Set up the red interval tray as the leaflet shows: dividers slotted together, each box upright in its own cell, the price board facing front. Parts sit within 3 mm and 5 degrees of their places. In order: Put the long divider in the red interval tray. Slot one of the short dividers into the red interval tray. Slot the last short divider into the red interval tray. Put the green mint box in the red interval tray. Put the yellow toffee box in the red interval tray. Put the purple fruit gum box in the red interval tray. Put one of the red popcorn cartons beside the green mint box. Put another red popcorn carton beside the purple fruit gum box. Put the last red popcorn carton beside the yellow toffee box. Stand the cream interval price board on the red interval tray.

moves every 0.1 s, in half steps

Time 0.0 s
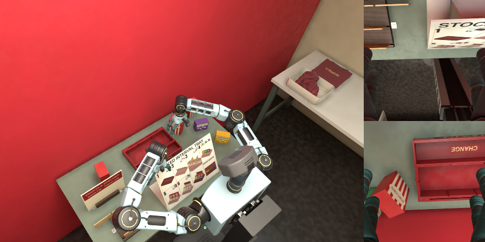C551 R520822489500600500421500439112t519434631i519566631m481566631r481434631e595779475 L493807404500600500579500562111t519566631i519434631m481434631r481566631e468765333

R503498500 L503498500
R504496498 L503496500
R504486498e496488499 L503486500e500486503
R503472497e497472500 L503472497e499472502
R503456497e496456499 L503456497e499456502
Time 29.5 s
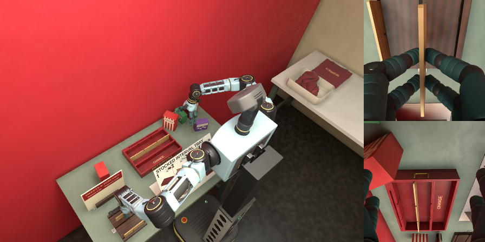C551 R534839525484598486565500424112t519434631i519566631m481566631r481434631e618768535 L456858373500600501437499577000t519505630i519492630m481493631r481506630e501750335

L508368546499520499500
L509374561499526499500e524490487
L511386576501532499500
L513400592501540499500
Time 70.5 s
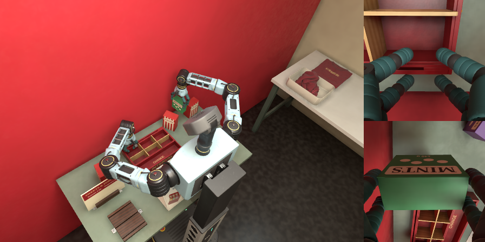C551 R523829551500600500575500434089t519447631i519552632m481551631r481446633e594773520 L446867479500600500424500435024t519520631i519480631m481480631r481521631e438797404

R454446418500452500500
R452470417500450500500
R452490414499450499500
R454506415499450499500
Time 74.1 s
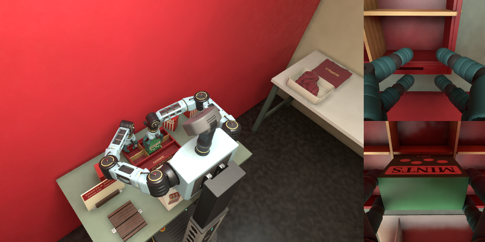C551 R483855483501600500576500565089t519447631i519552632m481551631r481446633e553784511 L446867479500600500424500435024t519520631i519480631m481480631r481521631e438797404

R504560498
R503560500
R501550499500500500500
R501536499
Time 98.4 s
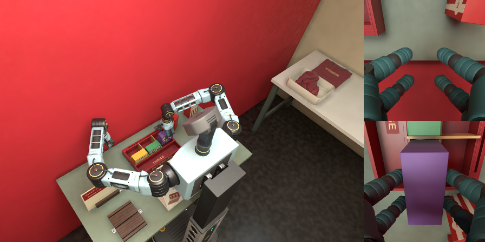C551 R502851499500600500435500576039t519473631i519528631m481528631r481473631e574775519 L413844462500600500424500435026t519521631i519479631m481480631r481521631e429786387

hold
R506500500
hold
hold
R503498500
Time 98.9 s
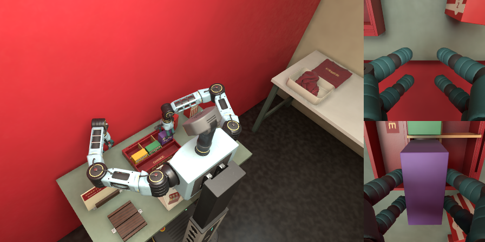C551 R503851499500600500435500576039t519473631i519528631m481528631r481473631e574775519 L413844462500600500424500435026t519521631i519479631m481480631r481521631e429786387

hold
hold
R501508499
R503520497
R504538498
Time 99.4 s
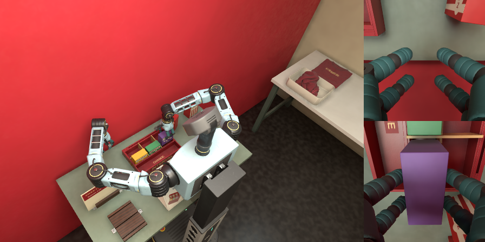C551 R503853499500600499435500576039t519473631i519528631m481528631r481473631e574776519 L413844462500600500424500435026t519521631i519479631m481480631r481521631e429786387

R503550500
R503558500
R501558499
R503550497
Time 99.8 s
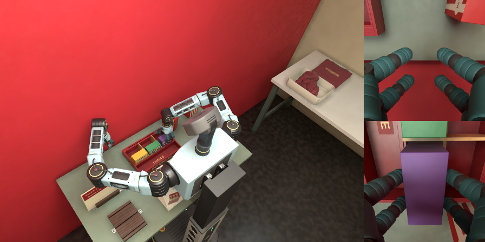C551 R503863499500600499435500576039t519473631i519528631m481528631r481473631e572780518 L413844462500600500424500435026t519521631i519479631m481480631r481521631e429786387

R503536497
R503522497
hold
R503502500
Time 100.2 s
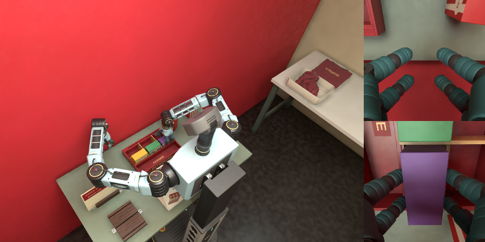C551 R503867499500600500435500576039t519473631i519528631m481528631r481473631e571783518 L413844462500600500424500435026t519521631i519479631m481480631r481521631e429786387

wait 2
R503500500t500504499i500494499m500494499r500506499
Rt500501500i500501500m500501500r500501500
Rt500498500i500502500m500502500r500498500
Rt500496500i500504500m500504500r500496500
Rt500489500i500510500m500510500r500489500
Rt500480500i500519500m500519500r500480500
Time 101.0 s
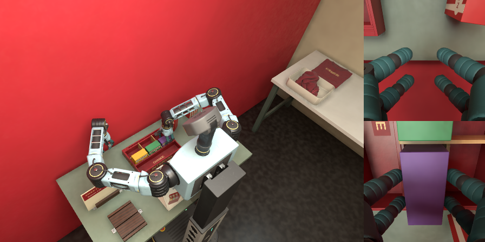C551 R503867499500600500435500576045t519470631i519531631m481531631r481470631e571783518 L413844462500600500424500435026t519521631i519479631m481480631r481521631e429786387

Rt500484500i500516500m500516500r500483500
hold
Ri500504500m500504500
Rr500499500
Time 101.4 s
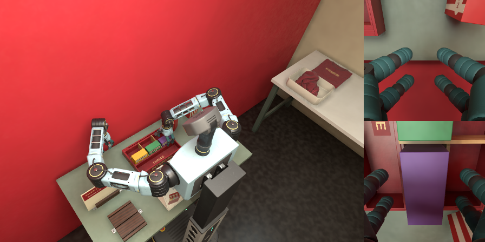C551 R503867499500600500435500576079t519452631i519547631m481547631r481453631e572783518 L413844462500600500424500435026t519521631i519479631m481480631r481521631e429786387

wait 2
R503488500
R503470503500502500500
R503446511500508500500
R505424524500520500500
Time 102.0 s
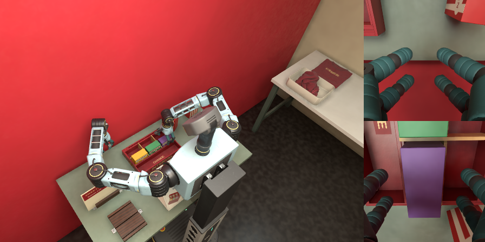C551 R503863500500600500436500577080t519452631i519548631m481548631r481452631e573781518 L413844462500600500424500435026t519521631i519479631m481480631r481521631e429786387

R510418539500532500500
R511428549501540499500
R512444555501544499500e523472505
R512458558501546499500e520478502
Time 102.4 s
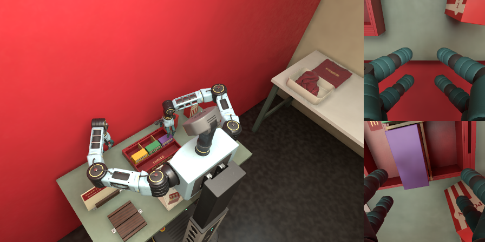C551 R504851507500600500453500589080t519452631i519548631m481548631r481452631e578775520 L413844462500600500424500435026t519521631i519479631m481480631r481521631e429786387

R513468559500546500500e517486502
R513476559500546500500e516492501
R513482559500546500500e513496501
R513486559500546500500e510498501
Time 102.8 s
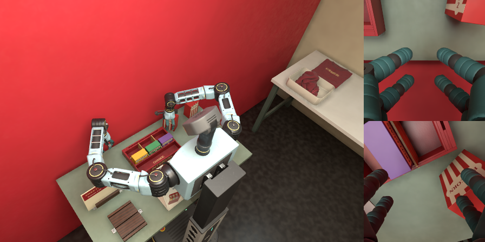C551 R506846518500600500479500598080t519452631i519548631m481548631r481452631e581773520 L413844462500600500424500435026t519521631i519479631m481480631r481521631e429786387

R513486559501546499500e506494500
R513488559501546499500
R512488558501546499500
R512488558500548500500
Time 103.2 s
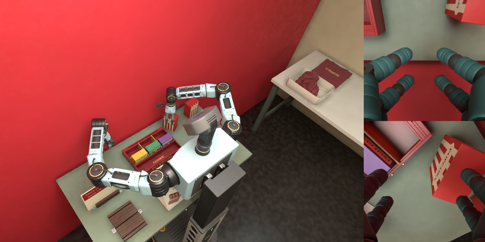C551 R508844528501600500506500600080t519452631i519548631m481548631r481452631e582773520 L413844462500600500424500435026t519521631i519479631m481480631r481521631e429786387

R512488558501546501500
R512490555503544500500
R511490549503540500500
R508492538500532500500
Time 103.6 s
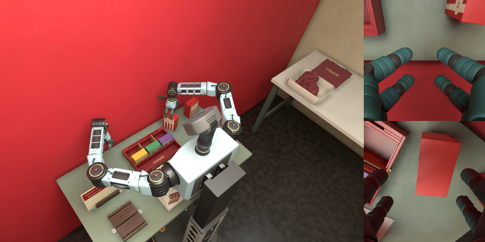C551 R510843537500600500532500595080t519452631i519548631m481548631r481452631e583772520 L413844462500600500424500435026t519521631i519479631m481480631r481521631e429786387

R506494525500522500500
R505496513
hold
hold
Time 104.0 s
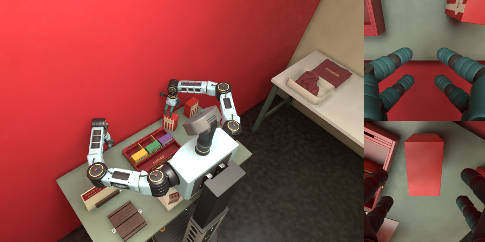C551 R510842541500600500541500591080t519452631i519548631m481548631r481452631e583773520 L413844462500600500424500435026t519521631i519479631m481480631r481521631e429786387

hold
R501518499t500506500i500495500m500495500r500504500
R501538499
R501566496m500495500r500504500
R501582496501500501500t500503500i500495500m500495500r500504500
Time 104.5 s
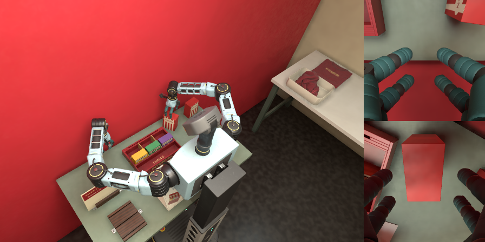C551 R510847541501600500541500591071t519457631i519544631m481544631r481455631e582775520 L413844462500600500424500435026t519521631i519479631m481480631r481521631e429786387

R503580497t500502500i500497500m500497500r500502500
R503566497t500506500i500492500m500492500r500508500
R503540497t500502500i500498500m500497500r500502500
Rt500499500m500500499
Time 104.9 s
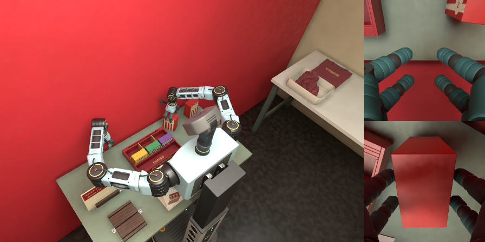C551 R510859541500600500541500591061t519462631i519539631m481538631r481461631e580780520 L413844462500600500424500435026t519521631i519479631m481480631r481521631e429786387

Rt500498500i500502500m500502500
hold
hold
Rt500505500i500495500m500495500r500505500
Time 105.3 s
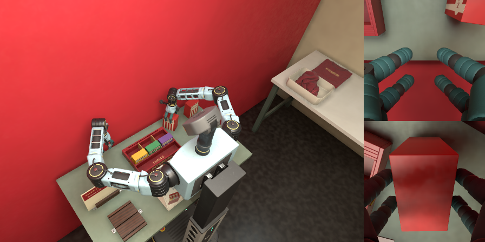C551 R510860541500600500541500591064t519460631i519540631m481540631r481460631e580780520 L413844462500600500424500435026t519521631i519479631m481480631r481521631e429786387

Ri500495500
Rt500505500m500495500
Rt500505500i500495500m500495500r500505500
Rt500505500i500495500m500495500r500505500
Rt499500500i500499500m500499500r500505500
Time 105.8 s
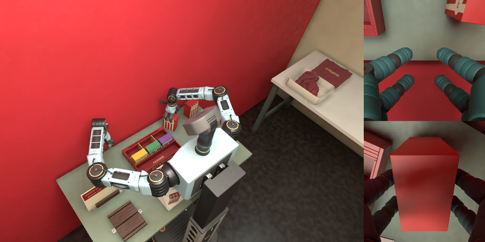C551 R510860541500600500541500591053t518466631i519535631m481535631r481466632e580780520 L413844462500600500424500435026t519521631i519479631m481480631r481521631e429786387

Rt500502500i500496500m500496500
Rt500506499i500491499m500491499r500508499
R501496499
R500482497
R497462497
R490436493500494500500
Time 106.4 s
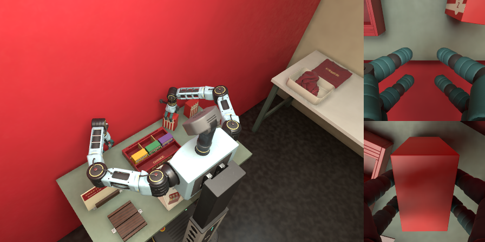C551 R510858541500600500541500591051t519467631i519534631m481534631r481466631e580779520 L413844462500600500424500435026t519521631i519479631m481480631r481521631e429786387

R478414488500488500500
R458406477500478500500
R442410468500468500500e450464494
R431426460500460500500e437470491
